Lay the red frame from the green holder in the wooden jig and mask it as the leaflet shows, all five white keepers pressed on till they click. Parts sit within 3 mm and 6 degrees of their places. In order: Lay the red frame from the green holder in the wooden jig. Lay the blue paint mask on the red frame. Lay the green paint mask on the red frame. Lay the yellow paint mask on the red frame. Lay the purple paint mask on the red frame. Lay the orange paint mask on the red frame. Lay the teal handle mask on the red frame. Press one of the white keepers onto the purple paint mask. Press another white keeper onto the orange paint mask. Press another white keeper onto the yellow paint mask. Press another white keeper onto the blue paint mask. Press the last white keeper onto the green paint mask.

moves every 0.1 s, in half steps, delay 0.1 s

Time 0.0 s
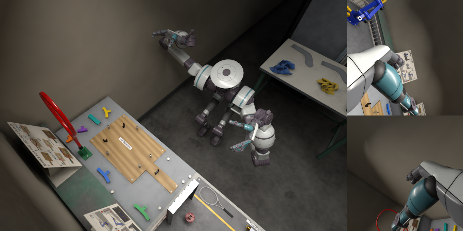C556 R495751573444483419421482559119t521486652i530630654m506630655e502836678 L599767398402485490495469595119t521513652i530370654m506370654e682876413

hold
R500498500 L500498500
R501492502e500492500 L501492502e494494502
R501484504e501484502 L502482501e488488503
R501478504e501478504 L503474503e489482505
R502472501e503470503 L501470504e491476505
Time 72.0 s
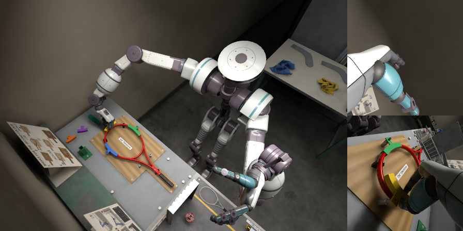C556 R394882469483593468585498448006t522539653i524575655m509556579e451765549 L548676294401485496501469595119t521514652i530370654m506370654e619790326

R500494500
R500492500
R500490500
R500490500
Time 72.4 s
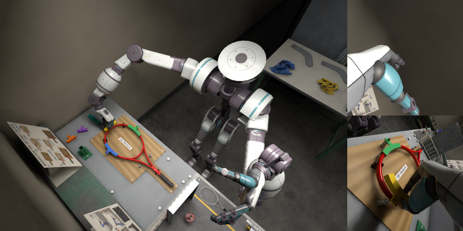C556 R394880469483593468585498448006t522539653i524575655m509556579e451764550 L548676294401485496501469595119t521514652i530370654m506370654e619790326

R500490500
R500490500
hold
hold
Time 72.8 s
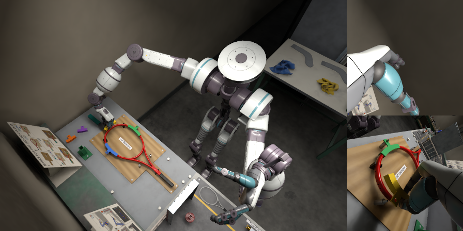C556 R394878469483593468585498448006t522539653i524575655m509556579e452763551 L548676294401485496501469595119t521514652i530370654m506370654e619790326

hold
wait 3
R502500499
hold
hold
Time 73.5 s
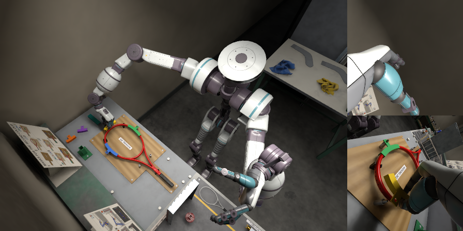C556 R394878469483593468585498448006t522539653i524575655m509556579e452763551 L548676294401485496501469595119t521514652i530370654m506370654e619790326

Ri501495499
hold
hold
R500512500501502498500
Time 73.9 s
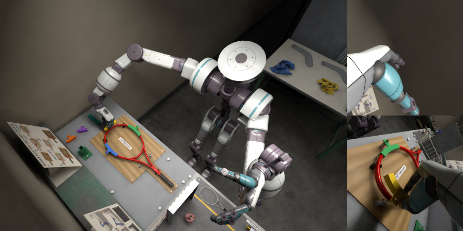C556 R394878469483593468585498448006t522540653i524576655m509556579e452763551 L548676294401485496501469595119t521514652i530370654m506370654e619790326

R500524500
R502522499
hold
R500500500
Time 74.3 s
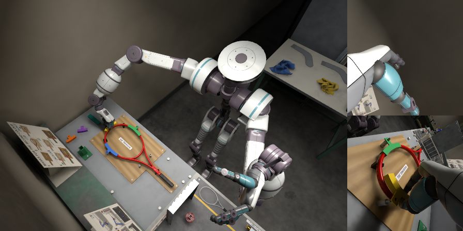C556 R394882469484594469585497447006t522540653i524576655m509556579e451765549 L548676294401485496501469595119t521514652i530370654m506370654e619790326

hold
hold
hold
hold
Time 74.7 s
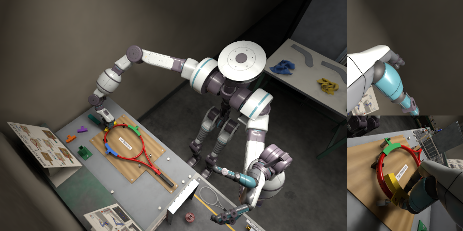C556 R394882469483594469585497447006t522540653i524576655m509556579e451765549 L548676294401485496501469595119t521514652i530370654m506370654e619790326

R500498500
R500494500
R500492500
R500490500
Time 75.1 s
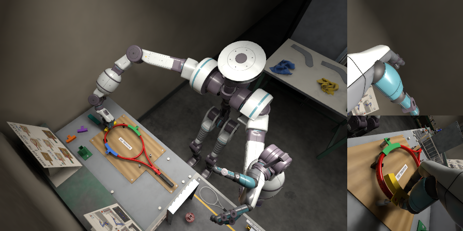C556 R394881469483594469585497447006t522540653i524576655m509556579e451765549 L548676294401485496501469595119t521514652i530370654m506370654e619790326

R500490500
R500490500
R500490500
hold
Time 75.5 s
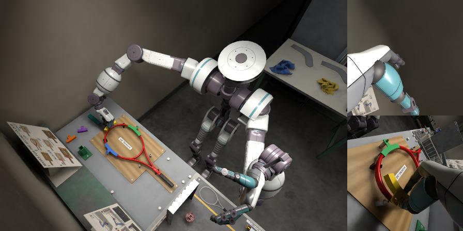C556 R394879469483594469585498447006t522540653i524576655m509556579e451764550 L548676294401485496501469595119t521514652i530370654m506370654e619790326

hold
hold
hold
R499512498504502501500
R499526496505502503500t502506498i500494498
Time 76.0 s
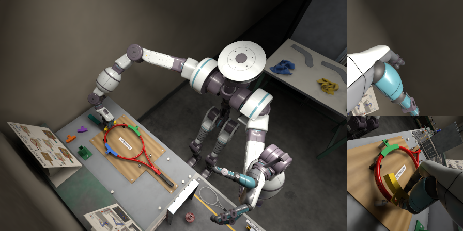C556 R394879469483594469585498447006t522540653i524576655m509556579e452764551 L548676294401485496501469595119t521514652i530370654m506370654e619790326

R499528496505502503500
R498522501e495502485
R500512500
R501506502
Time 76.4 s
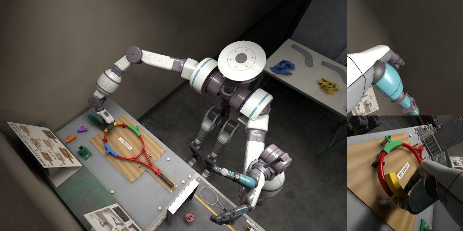C556 R394884469482594472584500446006t523540653i524576655m509556579e451764547 L548676294401485496501469595119t521514652i530370654m506370654e619790326

R501504502
hold
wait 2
R500498500
R500494500
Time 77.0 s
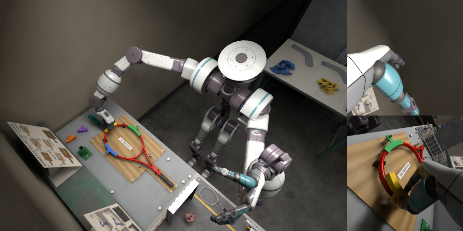C556 R394885469482594472584500446006t523540653i524576655m509556579e450765547 L548676294401485496501469595119t521514652i530370654m506370654e619790326

R500490500
R500488500
R502484499
R502482499
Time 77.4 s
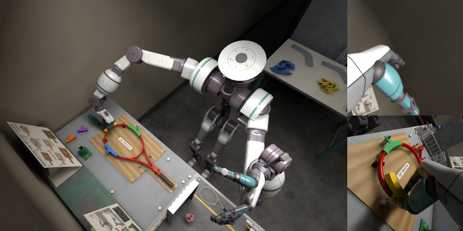C556 R394883469482594472584500446006t523540653i524576655m509556579e451764548 L548676294401485496501469595119t521514652i530370654m506370654e619790326

R500482500
R500484500
hold
Rt500505499
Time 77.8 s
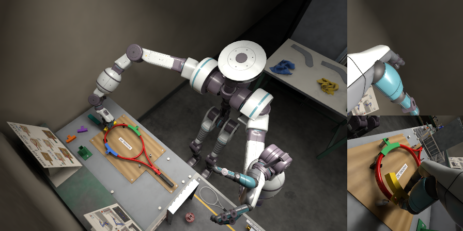C556 R394879469482594472584501446006t523540653i524576655m509556579e451762549 L548676294401485496501469595119t521514652i530370654m506370654e619790326

hold
hold
R500512500501496502500
R500524500501492502500
